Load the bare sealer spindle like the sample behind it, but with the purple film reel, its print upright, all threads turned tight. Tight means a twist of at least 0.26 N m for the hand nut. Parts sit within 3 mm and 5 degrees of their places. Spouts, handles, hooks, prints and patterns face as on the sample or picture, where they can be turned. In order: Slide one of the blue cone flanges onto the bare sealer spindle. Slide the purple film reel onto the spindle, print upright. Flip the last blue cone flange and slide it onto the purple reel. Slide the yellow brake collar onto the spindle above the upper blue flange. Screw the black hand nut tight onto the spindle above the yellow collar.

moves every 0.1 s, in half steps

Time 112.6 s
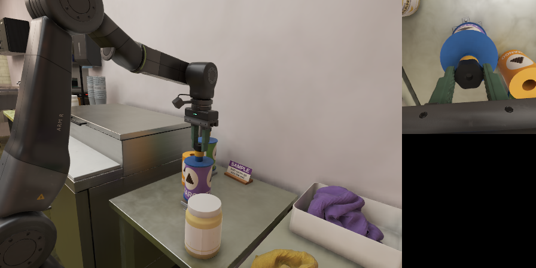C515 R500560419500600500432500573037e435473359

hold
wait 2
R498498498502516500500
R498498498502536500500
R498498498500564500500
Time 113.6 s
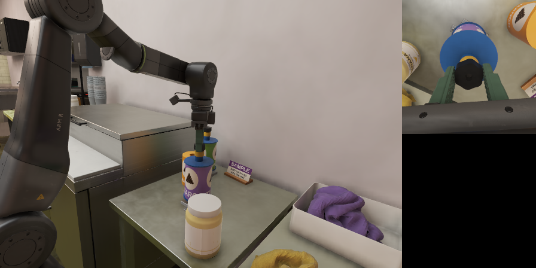C515 R500560419500600500518500598038e435473359

R498498498500496500500
hold
hold
hold
hold
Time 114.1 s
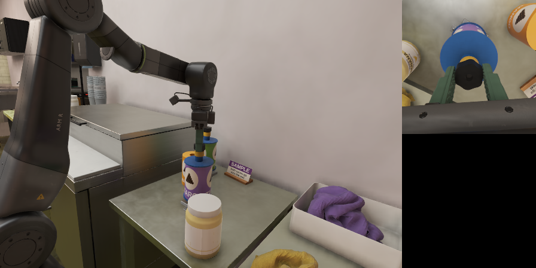C515 R500560419500600500506500600036e435473359

R500500498500524500500
R500500498500546500500
R500498498500538500500
R500498498500518500500
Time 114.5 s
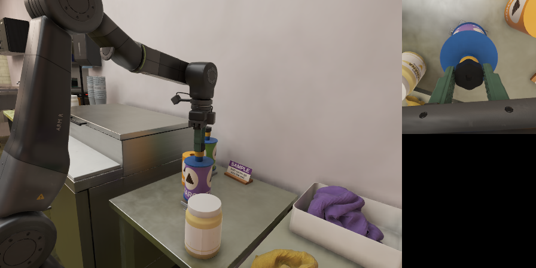C515 R500560419500600500526500597038e435473359

hold
hold
R498498498500516500500
R498498498500528500500
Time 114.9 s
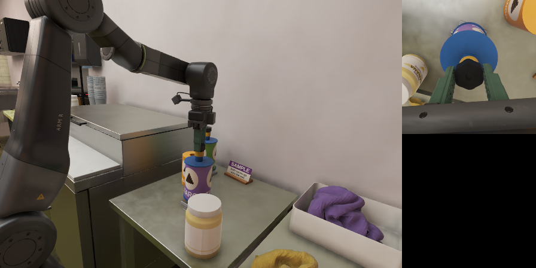C515 R500560419500600500531500595037e435473359

R500498498500522500500
hold
hold
R500498498500518498500
